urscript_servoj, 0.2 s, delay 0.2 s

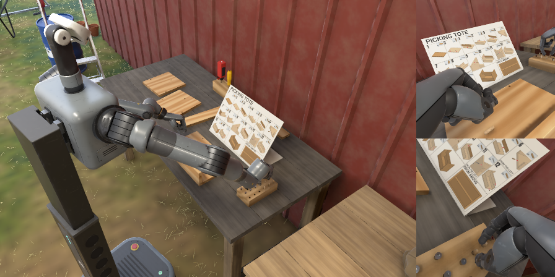R joints 44 61 -95 63 23 5 69, 608 -405 863, 4 1 -100, 96 27 4, 6, tips 17 30 123, 25 62 125, 6 44 75, -13 40 67. L joints 22 44 -54 96 53 -21 23, 546 63 921, -5 -49 -87, -89 42 -19, 0, tips 38 -63 102, 25 -43 65, 6 -41 65, -13 -38 59. Torso joints 839. Base. Camera -321 -970 2048, 54 53 -66, 69 -72 -1
servoj([0.7744, 1.0718, -1.6587, 1.0937, 0.4047, 0.0915, 1.2031]) # right
rq_move(238) # right
set_thumb([0.017, 0.030, 0.123]) # right
set_index([0.025, 0.062, 0.125]) # right
set_middle([0.006, 0.044, 0.075]) # right
set_ring([-0.013, 0.040, 0.067]) # right
servoj([0.3808, 0.7646, -0.9428, 1.6679, 0.9327, -0.3654, 0.4060]) # left
rq_move(255) # left
set_thumb([0.038, -0.063, 0.102]) # left
set_index([0.025, -0.043, 0.065]) # left
set_middle([0.006, -0.041, 0.065]) # left
set_ring([-0.013, -0.038, 0.059]) # left
set_torso([0.839])
set_base([0.000, 0.000, 0.0000])

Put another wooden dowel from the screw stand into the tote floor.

servoj([0.7431, 1.0116, -1.6389, 1.0115, 0.4136, 0.1126, 1.1778]) # right
set_thumb([0.017, 0.030, 0.124]) # right
set_index([0.025, 0.063, 0.125]) # right
servoj([0.3810, 0.7646, -0.9432, 1.6675, 0.9338, -0.3649, 0.4053]) # left
set_thumb([0.037, -0.065, 0.102]) # left
set_ring([-0.013, -0.038, 0.060]) # left
